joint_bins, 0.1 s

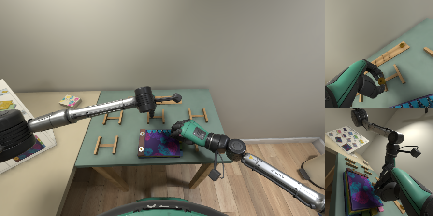R joints -3 50 -35 116 -66 15 98, 366 -46 67, 34 54 -77, 40 66 64, 0, tips 15 41 124, 22 51 125, 4 50 125, -13 51 122, -27 53 109. L joints 59 32 -81 106 23 -82 83, 480 49 77, 1 0 -100, -99 -14 -1, 16, tips 15 -29 125, 24 -61 125, 6 -59 125, -10 -43 56, -22 -42 51. Torso joints 333. Base. Head 0 48. Camera 98 0 565, 64 0 -77, 0 -100 0

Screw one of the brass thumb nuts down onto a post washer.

125 121 131 122 130 132 120 0 128 128 128 128 128 128 128 128 128 128 128 128 128 128 128 124 135 126 141 124 116 143 5 128 128 128 128 128 128 128 128 128 128 128 128 128 128 128 128 128 128 128 128 128
